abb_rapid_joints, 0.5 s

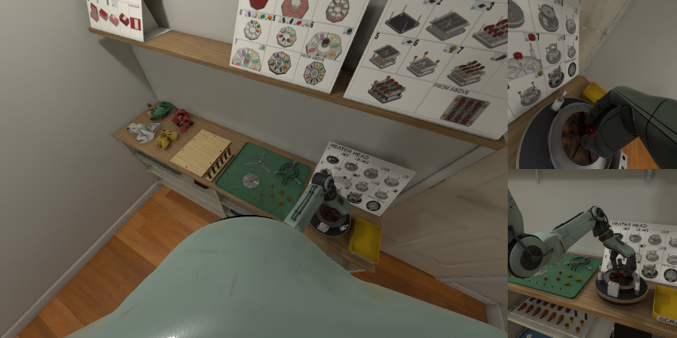R joints 44 13 89 -36 -92 72, 374 -437 969, 0 1 -100, -50 -87 0, 18, tips 21 36 149, 31 73 150, 8 74 150, -13 49 76. Torso joints 839. Base. Camera 102 -7 1807, 56 -5 -83, -10 -100 0
MoveAbsJ [43.5,12.8,89.2,-35.7,-92.0,71.8], vmax, fine, tool0;
g_MoveTo 18.5;
Set_thumb [21.4,36.1,148.8];
Set_index [31.0,73.2,149.8];
Set_middle [7.6,74.1,150.0];
Set_ring [-13.3,48.8,76.0];
Set_torso [839.1];
Set_base [0.0,0.0,0.0];

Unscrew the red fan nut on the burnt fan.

MoveAbsJ [51.6,4.2,100.3,-17.7,-71.7,29.1], vmax, fine, tool0;
g_MoveTo 3.3;
Set_thumb [19.8,49.6,144.7];
Set_index [30.0,66.3,147.8];
Set_middle [7.8,66.2,147.0];
Set_ring [-13.3,49.3,71.5];
Set_base [0.2,0.1,0.0];
